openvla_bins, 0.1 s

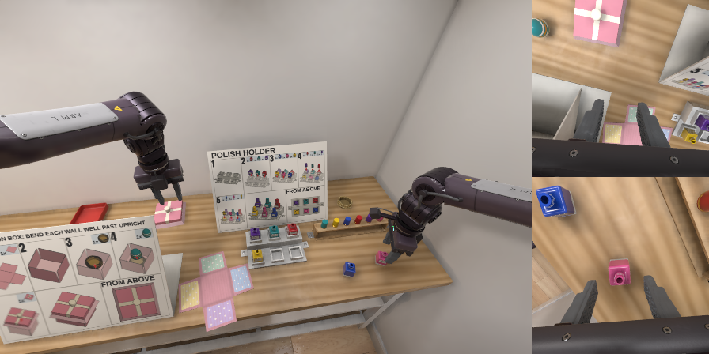R 380 228 678, 0 74 68, 30 -65 70, 56. L -283 62 647, 0 74 68, 95 -21 23, 40. Base. Camera 698, 0 -74 -68

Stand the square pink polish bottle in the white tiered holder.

128 131 130 128 128 128 131 128 128 128 128 128 128 93 128 128 128
